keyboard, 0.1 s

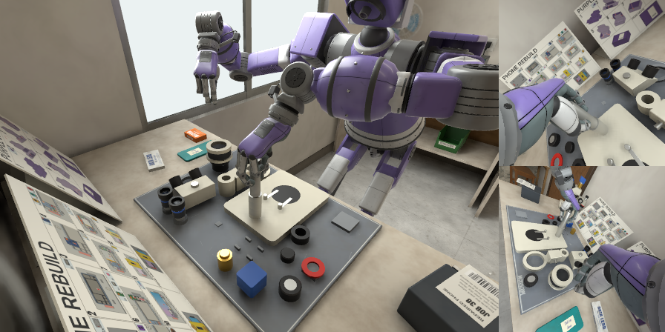R -116 296 820, 0 100 0, -10 0 -99, 4, tips 15 37 125, 24 56 125, 6 57 125, -10 40 66. L 10 367 511, 1 100 0, 82 -1 57, 16, tips 17 -32 124, 24 -63 125, 6 -63 125, -10 -40 60. Base. Camera 514, -1 55 83, 100 1 0

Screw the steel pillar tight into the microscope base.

L> e10 x15
